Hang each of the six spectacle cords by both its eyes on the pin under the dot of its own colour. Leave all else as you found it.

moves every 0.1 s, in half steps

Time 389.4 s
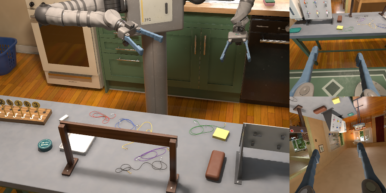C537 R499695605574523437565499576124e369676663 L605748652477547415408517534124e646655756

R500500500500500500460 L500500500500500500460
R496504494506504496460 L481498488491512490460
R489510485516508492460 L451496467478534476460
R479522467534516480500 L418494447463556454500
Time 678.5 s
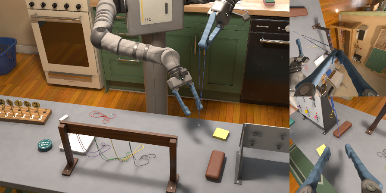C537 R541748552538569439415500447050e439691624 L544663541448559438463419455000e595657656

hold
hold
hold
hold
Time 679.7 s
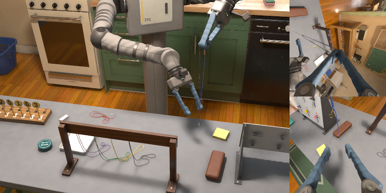C537 R541748552538569439415500447050e439691624 L544663541448559438463419455000e595657656

hold
hold
hold
hold
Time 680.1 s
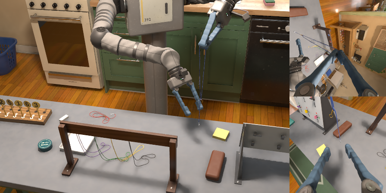C537 R541748552538569439415500447050e439691624 L544663541448559438463419455000e595657656

hold
hold
hold
hold
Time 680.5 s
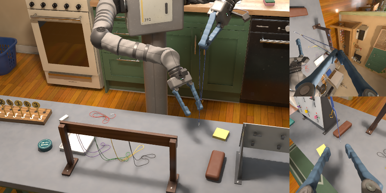C537 R541748552538569439415500447050e439691624 L544663541448559438463419455000e595657656

hold
hold
hold
hold
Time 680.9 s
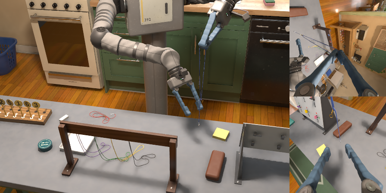C537 R541748552538569439415500447050e439691624 L544663541448559438463419455000e595657656

hold
hold
hold
hold
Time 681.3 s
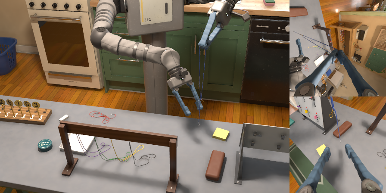C537 R541748552538569439415500447050e439691624 L544663541448559438463419455000e595657656

hold
hold
hold
R501500498500500500480
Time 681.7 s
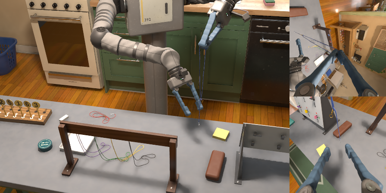C537 R541748552538569439415500447050e439691624 L544663541448559438463419455000e595657656

R503504493500506500500 L500500500500494500500
R509506484500514500500 L500500500500486500500
R515514469500526500500e558502500 L500500500500474500500
R518518456500536500500 L501500498500462500500
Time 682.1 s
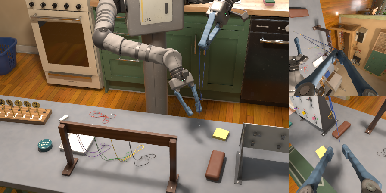C537 R541749550536569437413500451030e443692623 L544663541451559436464419453000e597656657

R518522447499544502500 L501500498500452500500
R515522443500546500500 L498500499500448500500
R509518452500540500500 L498498499500446500500
R504512463498532499500 L498498499500444500500e469438518
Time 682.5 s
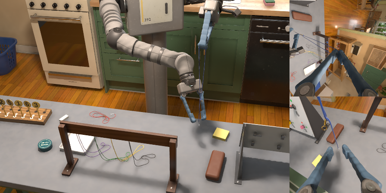C537 R544752542520570431404500472030e460694625 L544663540469559425478419445000e598650661

R502508479 L500500500500444500500e452438513
L499500502500444500500
L502498501498444499500
L499498502498448499500
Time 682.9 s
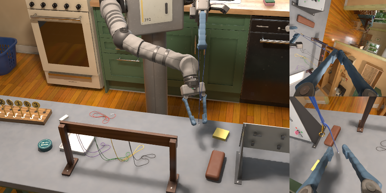C537 R544754538513569429402500482030e465695626 L544664540493559420496419441000e590640663

L499498502498456499500
L501500503500468500500
L502500501
hold
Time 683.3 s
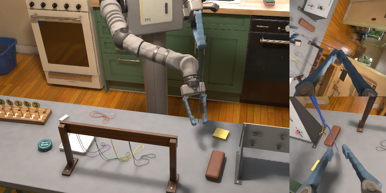C537 R544754538513569429402500483030e465695626 L544663541513559420510419442000e581637662

L500500500500496500500
hold
hold
hold
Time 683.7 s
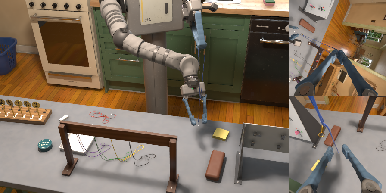C537 R544754538513569429402500483030e465695626 L544663541514559420511419443000e580637662

hold
hold
hold
hold
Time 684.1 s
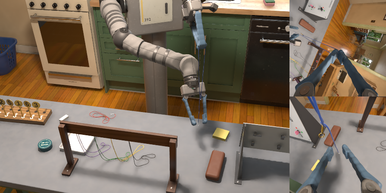C537 R544754538513569429402500483030e465695626 L544663541514559420511419442000e580637662

hold
hold
hold
hold
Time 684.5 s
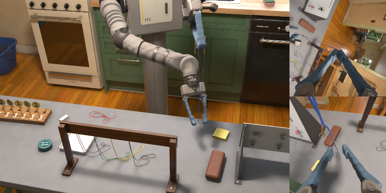C537 R544754538513569429402500483030e465695626 L544663541514559420511419442000e580637662

hold
hold
hold
hold
